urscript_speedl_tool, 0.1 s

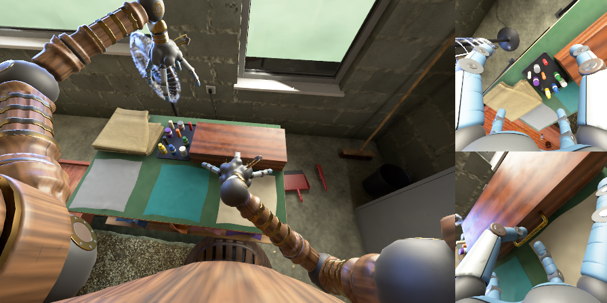R 39 700 359, 7 74 67, -8 67 -74, 28, tips 0 -25 178, 145 0 158, 0 22 178, -143 0 161. L -248 512 702, 0 100 0, 100 0 -7, 195, tips 0 110 179, 110 0 179, 0 -110 179, -110 0 179. Camera 1632, 0 85 53, 100 0 0

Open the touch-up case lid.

speedl(in_tool([0.002, -0.002, 0.026, 0.00, 0.00, 0.00]), a=5) # right
rq_move(231) # right
set_thumb([0.000, -0.010, 0.000]) # right
set_index([0.000, 0.000, 0.000]) # right
set_middle([0.000, 0.000, 0.000]) # right
set_ring([0.000, 0.000, 0.000]) # right
speedl(in_tool([0.000, 0.000, 0.000, 0.00, 0.00, 0.00]), a=5) # left
rq_move(0) # left
set_thumb([0.000, 0.000, 0.000]) # left
set_index([0.000, 0.000, 0.000]) # left
set_middle([0.000, 0.000, 0.000]) # left
set_ring([0.000, 0.000, 0.000]) # left
